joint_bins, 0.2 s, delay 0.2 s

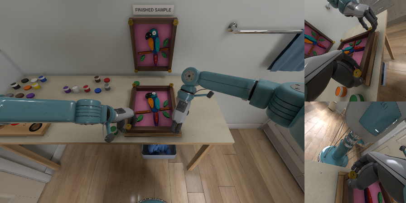R joints 85 25 -93 74 116 -85 -105, 451 -113 62, 0 0 -100, -86 51 0, 29, tips 15 25 124, 24 69 125, 7 69 125. L joints 89 46 -107 120 41 -46 53, 449 108 62, -1 1 -100, -76 66 1, 30, tips 15 -24 125, 24 -69 125, 6 -69 126. Torso joints 261. Base. Head 0 49. Camera 165 0 553, 66 0 -75, 0 -100 0

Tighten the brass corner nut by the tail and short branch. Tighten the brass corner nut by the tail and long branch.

135 109 114 127 108 106 68 77 128 128 128 128 128 128 128 128 128 115 101 141 122 126 56 198 78 128 128 128 128 128 128 128 128 128 127 128 128 128 128 128
